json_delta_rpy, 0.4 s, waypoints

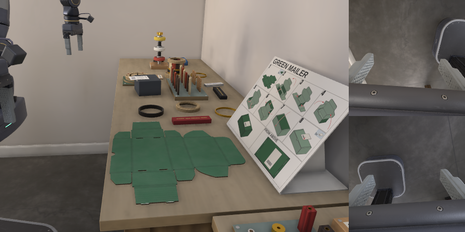R 429 -302 207, 0 0 -100, 0 -100 0, 110. L 186 566 194, 0 0 -100, 0 -100 0, 110. Base. Camera 823 -728 445, -11 92 -39, 99 13 4

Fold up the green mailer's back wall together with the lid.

{"right": {"position": {"x": 1.6, "y": -0.6, "z": -1.2}, "rotation": {"roll": 0.1, "pitch": 0.1, "yaw": 0.0}}, "left": {"position": {"x": 1.6, "y": -0.9, "z": 0.1}, "rotation": {"roll": 0.1, "pitch": 0.1, "yaw": 0.0}}, "base": {"forward": 67.8, "left": -38.5, "turn_left": 4.7}}
